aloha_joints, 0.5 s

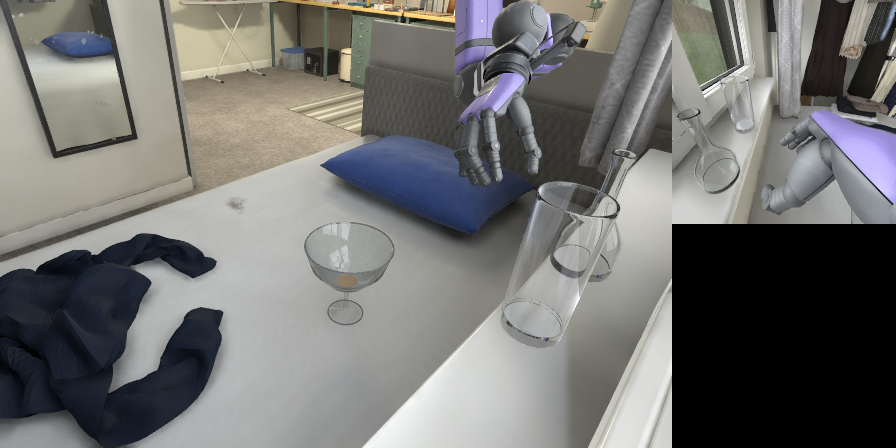R joints -52 18 111 71 -65 2, 447 360 466, 19 57 -80, 96 -28 3, 62, tips 15 8 122, 21 83 123, 4 87 123, -12 87 119, -28 87 105. Torso joints 533. Base. Camera 986 551 693, -62 -58 -53, -70 71 3
[-0.916, 0.310, 1.934, 1.232, -1.128, 0.031, 0.66, 0.015, 0.008, 0.122, 0.021, 0.083, 0.123, 0.004, 0.087, 0.123, -0.012, 0.087, 0.119, -0.028, 0.087, 0.105, 0.533, 0.000, 0.000, 0.000]

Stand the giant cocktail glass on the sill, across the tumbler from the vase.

[-0.896, 0.012, 2.132, 1.188, -0.943, -0.067, 0.60, 0.015, 0.011, 0.122, 0.021, 0.083, 0.123, 0.004, 0.083, 0.123, -0.012, 0.083, 0.120, -0.027, 0.085, 0.105, 0.533, 0.000, 0.000, 0.000]
